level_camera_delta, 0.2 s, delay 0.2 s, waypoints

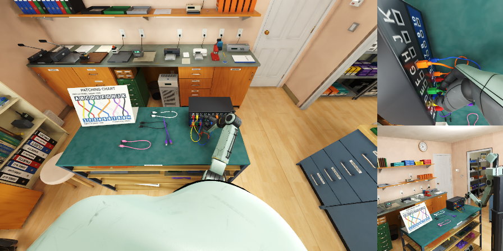R 101 685 600, -69 13 71, 0 98 -18, 0, tips 20 48 148, 23 72 150, 8 53 78, -13 50 70. Base. Head 30 52. Camera 1676, 0 79 62, 100 0 0

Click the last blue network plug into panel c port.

R498498508490500500501t504532485i504467485m500501498r500501498 B500500500 E496500
